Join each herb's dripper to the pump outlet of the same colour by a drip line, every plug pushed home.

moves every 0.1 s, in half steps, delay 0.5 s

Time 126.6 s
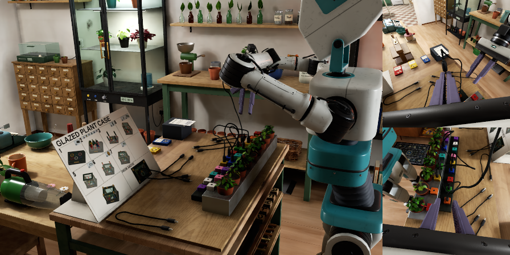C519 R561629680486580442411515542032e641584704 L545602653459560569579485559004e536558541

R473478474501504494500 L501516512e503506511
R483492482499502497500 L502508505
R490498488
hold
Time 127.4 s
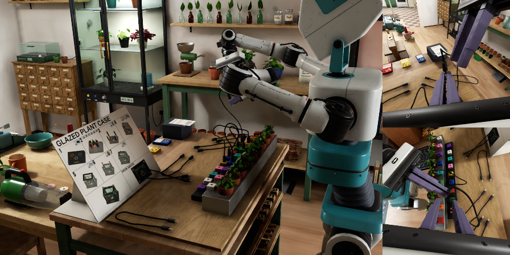C519 R547608670504583444425540553032e615573692 L545616663457555571576481562004e537565551

hold
R496498495
R491498491502498501500
R488498485503498499500
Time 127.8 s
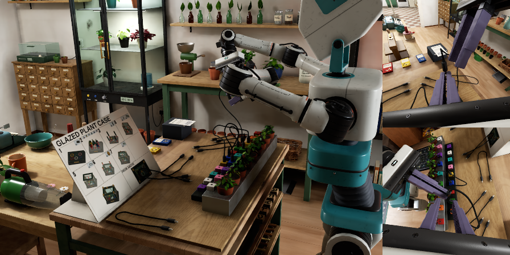C519 R547609670504583444425539553032e615573692 L545616663456555571576481562004e537565551

R483498480503500499500
R483500477503500499500e486492488
R484500478e490488488
R490500485e490494493 L500500500
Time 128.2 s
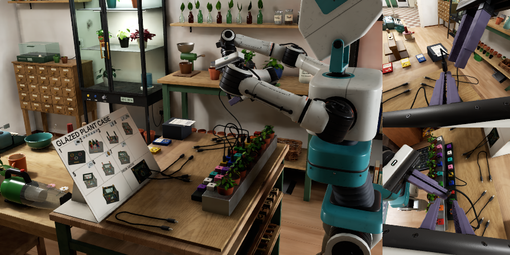C519 R546608669504583444425539553032e614573691 L545616663456555571576481562004e537565551

R494502490
hold
hold
hold
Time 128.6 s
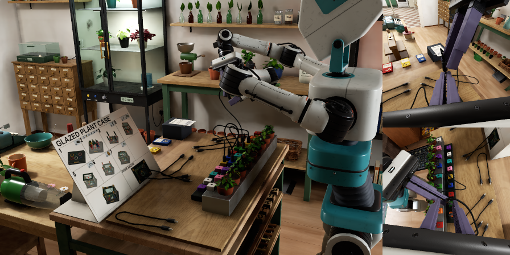C519 R542608665505584446425539553032e611571689 L545616663456555571576481562004e537565551

R500500500500500500468
hold
hold
hold
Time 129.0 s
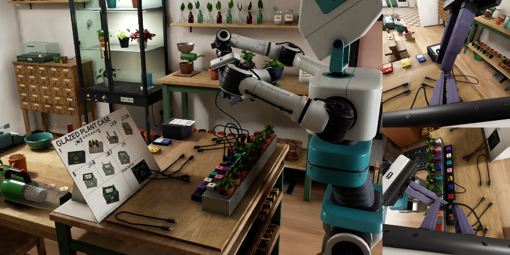C519 R541608663505584446425539553032e610571688 L545616663456555571576481562004e537565551

hold
hold
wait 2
L497500501500500500520
hold
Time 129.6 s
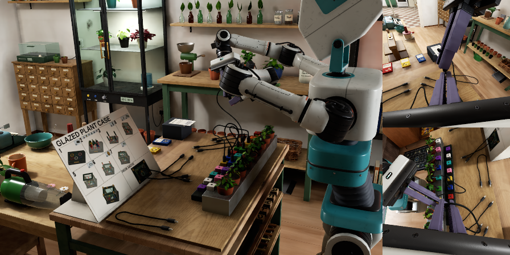C519 R541608663504584446425539553012e610571688 L545616663456555571576481562004e537565551

hold
R500500500
hold
hold
L503498499
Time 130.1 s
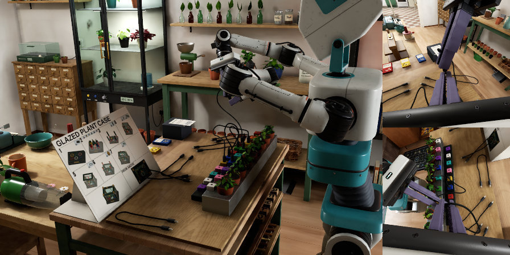C519 R541608663504584446425538553012e610571688 L545616663456555571576481562014e537565551

R497496501 L505496496
R497492501 L508492489
R499490502 L510486481
R509492500501498503500 L509482471498500499500
R525496500501494507500 L503482461497498496500
R545504501502490513500 L488482446496496491500
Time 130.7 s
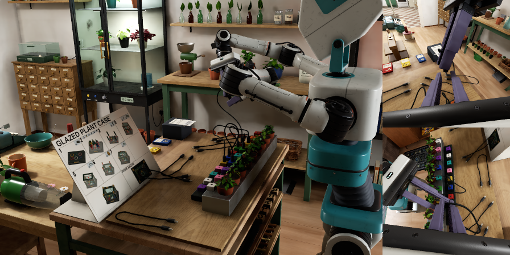C519 R541608663505584446425539553012e610571688 L545615663456555571576481562024e537565551

R565514501503486515500 L472486429491494484500e483484430
R575528499503482520500 L457488414484490478500
R575544499504478522500 L448490407483486473500
R564562502506476523500 L444494405480486469500
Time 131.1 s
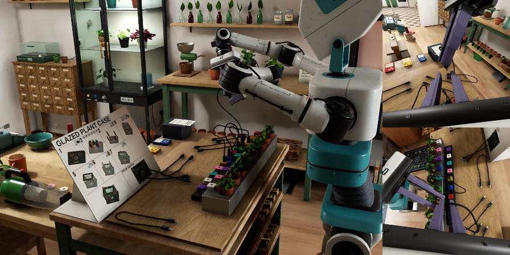C519 R542607663504584446423537552012e613571690 L546612658457556570576481562024e536563546

R548578503506474523500e578536523 L442502404477484470500
R533590502507476522500e562532515 L440512407478484473500
R519594499506480519500e543532509 L439522414478482473500
R508586493504486514500 L437534417478482473500
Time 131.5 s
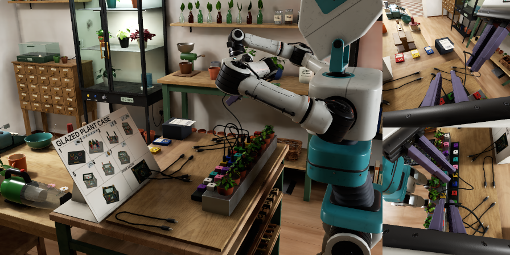C519 R557611663498586449413524544012e633576701 L539609641461567563569476569024e532560529

R503570486503492508500 L434544420477482474500
R502552479 L434548420474480477500e496514482
R503532477 L439550423474480477500e497510492
R504516480 L446556435475480478500
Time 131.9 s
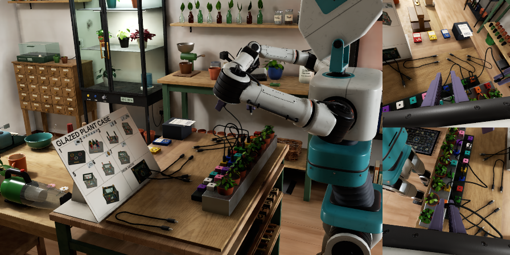C519 R567629663492588453404506528012e647584704 L526610620471583547554474580024e530563514

R501506485 L456570450475480480500
R500502491 L471584469475480482500
L482598486478482486500
L488602498482488491500
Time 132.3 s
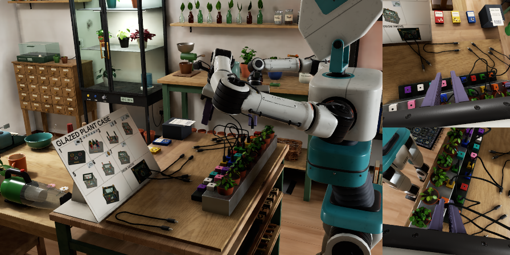C519 R567644659490588454403500523012e648588705 L512620602483595527537480591024e529567509

R500500500 L492600503489492494500
L494588503
L496568503500498500500
L499546502
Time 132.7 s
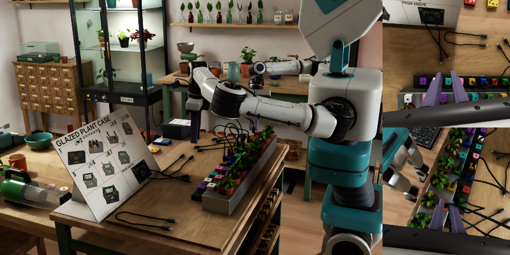C519 R568645656489588454403500523012e648588705 L504636592496600508521493598024e527574516

L499528502
L499512502
L500504500
hold
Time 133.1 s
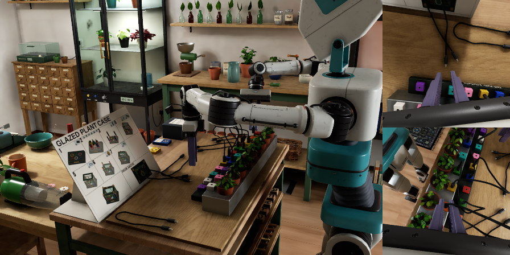C519 R568645656489588454403500523012e648588705 L502657593501600500515500599024e525583522

hold
hold
R499506497 L500500500500508500500
R499510497 L498504499500516500500
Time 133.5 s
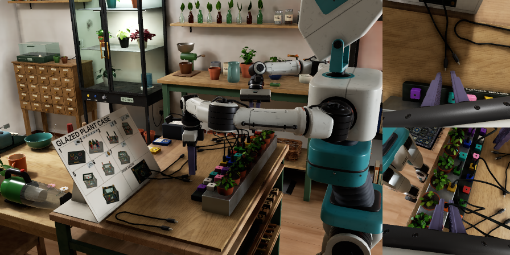C519 R568645656489588454403500523012e648588705 L502663593500600501515499599024e525585522

R499512497 L499510497499520502500
R498514499 L499516497499522502500
R500518500 L499522497500516500500
R500520500 L501528498500508500500
R500520500 L500530500
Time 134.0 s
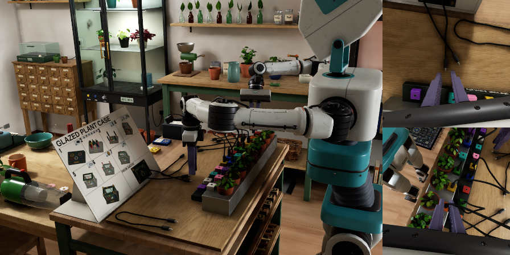C519 R568646656489588454403500523012e648588705 L502663593500600501519499598024e525585522

R500522500 L499528502
R500522500 L498520499
R500522500 L500514500
hold
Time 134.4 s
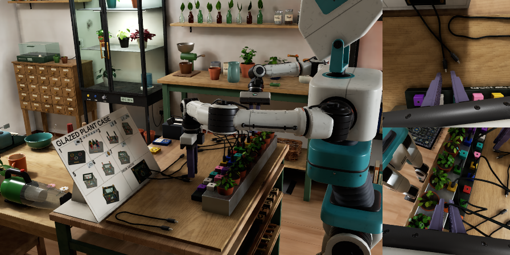C519 R568649656489588453403500523012e648590705 L502667592500600500532500595024e525588522

R500522500503500499500
R500516500
R500508500 L497500501
hold
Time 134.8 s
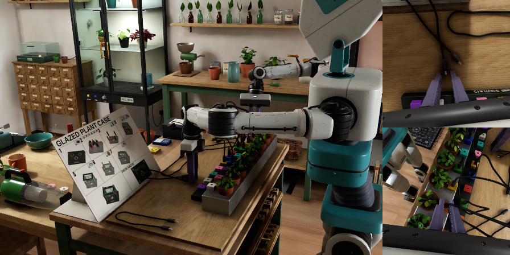C519 R568650656489588453403500523012e648590705 L502672592500600500533500594024e525590522

R500506500
hold
hold
R500502500
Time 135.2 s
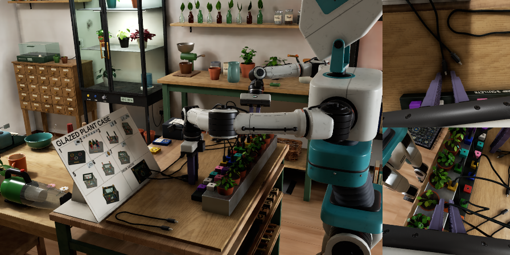C519 R567650656489588453403500523012e648590705 L502673592500600500533500595024e525590522

R500500500501500498510 L500500500500500500476
R500498500500500500505
hold
hold
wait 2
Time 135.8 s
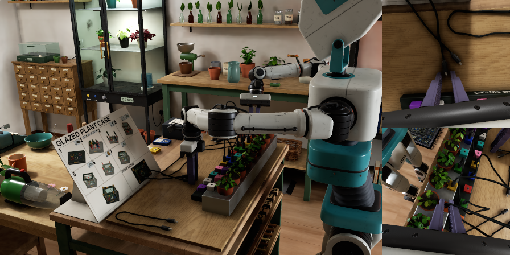C519 R567650656489588454403500523012e648590705 L502673592500600500533500595024e525590522

hold
R501496503 L500498500
R502490505 L500494500
R502478513 L500486500
